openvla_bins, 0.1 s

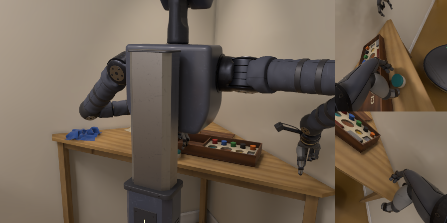R 501 209 1102, -1 97 23, 44 -21 88, 71, tips 15 4 124, 24 90 125, 6 90 125, -10 41 66, -21 39 60. L 41 164 1412, -1 97 24, -96 -7 26, 57, tips 15 -11 125, 23 -83 126, 6 -83 125, -10 -40 66, -21 -39 60. Base. Camera 550, 1 -97 -24

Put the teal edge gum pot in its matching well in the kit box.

128 128 128 128 128 128 187 128 128 128 128 128 128 128 128 128 128 128 128 128 128 128 128 130 128 128 128 128 152 128 128 128 128 128 128 128 128 128 128 128 128 128 128 128 128 128 128
